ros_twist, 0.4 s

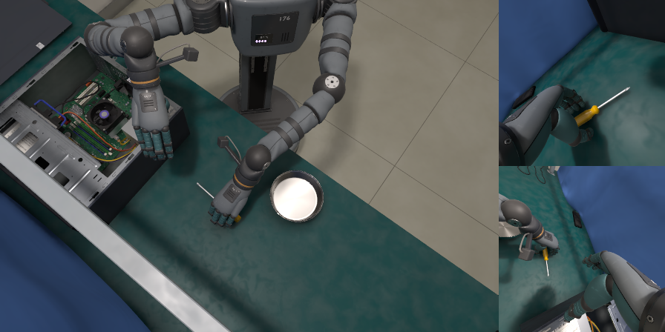R 403 -305 238, 0 0 -100, 100 0 0, 96, tips 15 -12 123, 21 106 124, 4 106 125, -13 107 122, -28 104 102. L 541 -188 16, 2 -3 -100, -65 76 -4, 46, tips 15 -16 124, 21 -77 125, 4 -77 125, -12 -78 122, -28 -80 109. Camera 807 -176 1034, -35 7 -93, 13 99 2

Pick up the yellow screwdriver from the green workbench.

right_twist: {linear: {x: -0.001, y: 0.001, z: 0.001}, angular: {x: 0.00, y: 0.00, z: 0.00}}
right_gripper: {position: 0.096}
right_thumb: {thumb_x: 0.000, thumb_y: 0.000, thumb_z: 0.000}
right_index: {index_x: 0.000, index_y: 0.000, index_z: 0.000}
right_middle: {middle_x: 0.000, middle_y: 0.000, middle_z: 0.000}
right_ring: {ring_x: 0.000, ring_y: 0.000, ring_z: 0.000}
right_little: {little_x: 0.000, little_y: 0.000, little_z: 0.000}
left_twist: {linear: {x: 0.000, y: 0.000, z: -0.005}, angular: {x: 0.00, y: 0.00, z: 0.00}}
left_gripper: {position: 0.039}
left_thumb: {thumb_x: 0.000, thumb_y: -0.014, thumb_z: 0.000}
left_index: {index_x: 0.000, index_y: 0.012, index_z: 0.000}
left_middle: {middle_x: 0.000, middle_y: 0.014, middle_z: 0.000}
left_ring: {ring_x: 0.000, ring_y: 0.015, ring_z: 0.000}
left_little: {little_x: 0.001, little_y: 0.013, little_z: 0.000}
